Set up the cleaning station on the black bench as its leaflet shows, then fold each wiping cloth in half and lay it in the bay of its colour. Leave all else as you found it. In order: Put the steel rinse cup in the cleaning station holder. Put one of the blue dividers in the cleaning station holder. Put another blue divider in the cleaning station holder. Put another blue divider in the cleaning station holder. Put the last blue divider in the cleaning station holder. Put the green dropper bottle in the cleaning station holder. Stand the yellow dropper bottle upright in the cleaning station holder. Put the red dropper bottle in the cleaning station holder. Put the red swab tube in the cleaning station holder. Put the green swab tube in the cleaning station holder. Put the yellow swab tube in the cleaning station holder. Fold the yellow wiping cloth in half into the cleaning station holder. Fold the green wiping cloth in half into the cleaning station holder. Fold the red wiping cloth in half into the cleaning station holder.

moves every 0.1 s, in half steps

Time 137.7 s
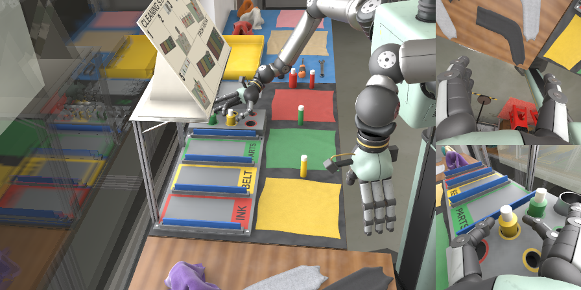C536 R498759658439535429425502566049t500466645i523600631m500533646r477602629e584669697 L566681445499600500483500599126t500576645i523426647m500426647r477426647e641595436

hold
R502496499i500501499
hold
Ri500501499e508502502
hold
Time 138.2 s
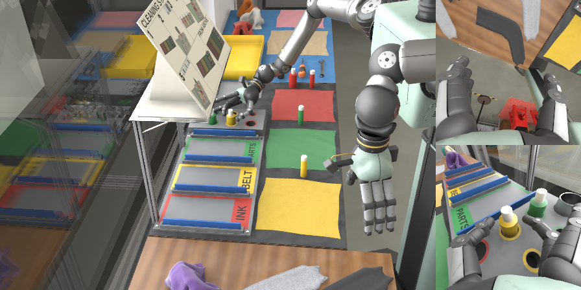C536 R498758658439535429425502566049t500466645i523602630m500533646r477602630e585669697 L566681445499600500483500599126t500576645i523426647m500426647r477426647e641595436

R505494504
R508486509
R516478515
R524468524
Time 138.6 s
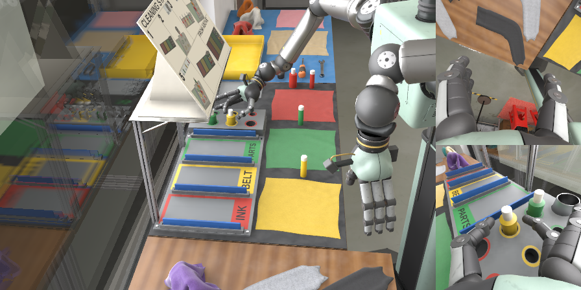C536 R500756660439535429425502566049t500466645i523603629m500533646r477602630e588667698 L566681445499600500483500599126t500576645i523426647m500426647r477426647e641595436

R528458532
R530448532
R525450527
R513472512
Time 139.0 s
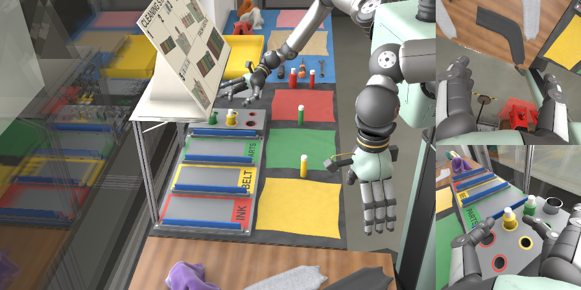C536 R505746666439535429425502566049t500466645i523603629m500533646r477602630e597659702 L567681445499600500483500599126t500576645i523426647m500426647r477426647e640595436

hold
hold
hold
R510496509507496496500
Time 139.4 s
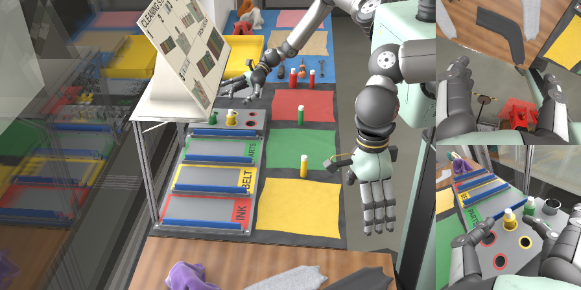C536 R505746667439535429425502566049t500466645i523603629m500533646r477602630e598659702 L566681445499600500483500599126t500576645i523426647m500426647r477426647e640595436

R517492518515494492500
R523488528520492489500r500500499
R527488534526490485500
R531488535528488484500r500501499
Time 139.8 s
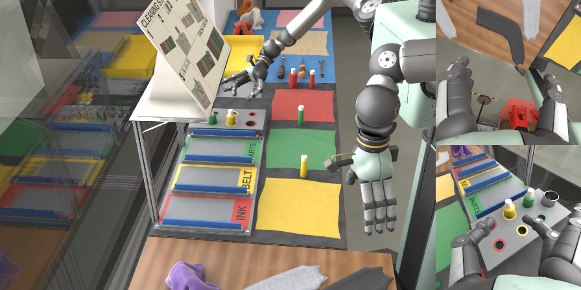C536 R510745672447550432421499561049t500466645i523603629m500533646r477600631e605653703 L567681445499600500483500599126t500576645i523426647m500426647r477426647e641595436

R531488535528486484500
R531488537526488483500r500503498
R531490537526488483500r500503497
R531490535529488482500r500502498
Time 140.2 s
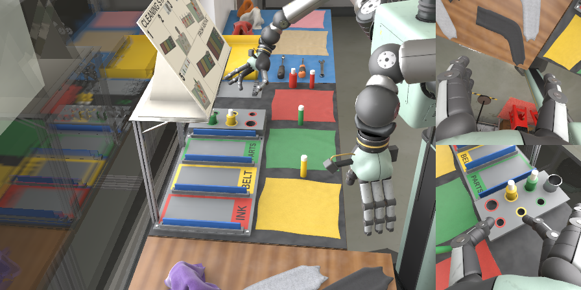C536 R517743680460569439415498553049t500466645i523603629m500533646r477601630e608647703 L566681445499600500483500599126t500576645i523426647m500426647r477426647e640595436

R531490535529488482500
R531490535528486484500
R531490535528486484500
R532492533526486485500
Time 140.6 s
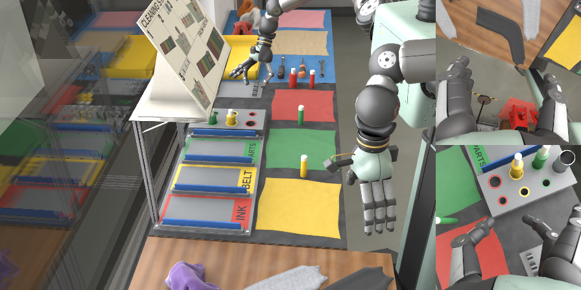C536 R524741689475585453410498544049t500466645i523603629m500533646r477603629e607644703 L566681445499600500483500599126t500576645i523426647m500426647r477426647e640595436

R530494532524482489500
R530496532521478494500
R530496532518474497500
R529498534517472499500
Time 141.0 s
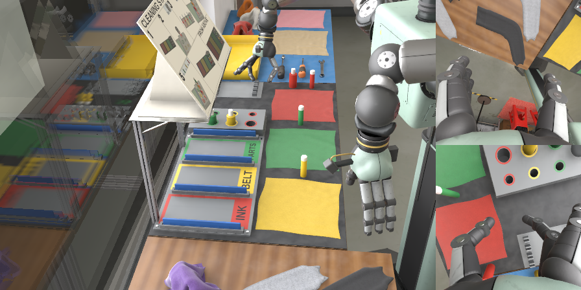C536 R530741697487592464404497528049t500466645i523603629m500533646r477603629e606643703 L566681445499600500483500599126t500576645i523426647m500426647r477426647e640595436

R529498534516470501500
R529498534516468501500
R530498532515470500500
R530498532515470500500
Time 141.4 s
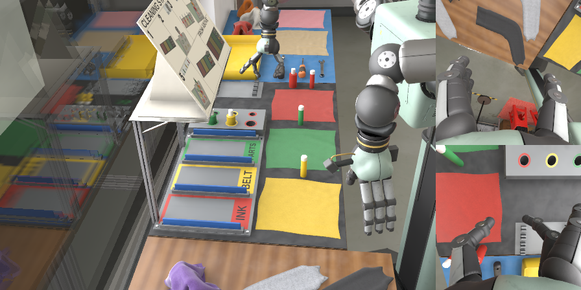C536 R536741705494596473400495505049t500466645i523603629m500533646r477603629e606641703 L567681445499600500483500599126t500576645i523426647m500426647r477426647e640595436

R530498532515470500500
R529498534516470501500
R529498534516470503500
R530498532514468502500
